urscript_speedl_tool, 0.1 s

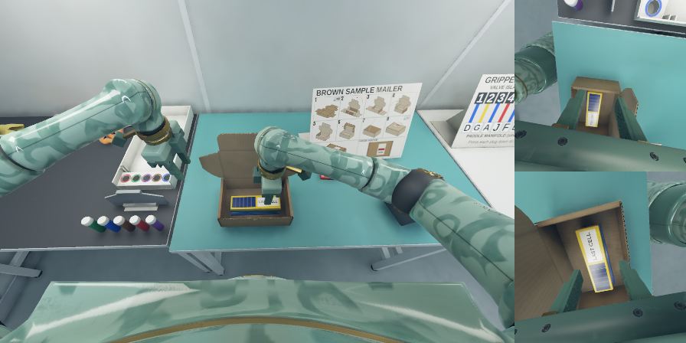R 31 516 285, -4 100 2, 2 2 -100, 55. L -205 428 312, 13 99 -2, 9 1 100, 45. Base. Head 0 55. Camera 667, 0 82 57, 100 0 0

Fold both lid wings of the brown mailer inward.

speedl(in_tool([0.189, -0.011, -0.165, -0.08, -0.15, 0.01]), a=5) # right
rq_move(151) # right
speedl(in_tool([-0.090, 0.217, 0.032, -0.04, -0.15, -0.20]), a=5) # left
rq_move(151) # left
set_base([0.000, 0.000, 0.00])
set_head([0.00, 0.00])
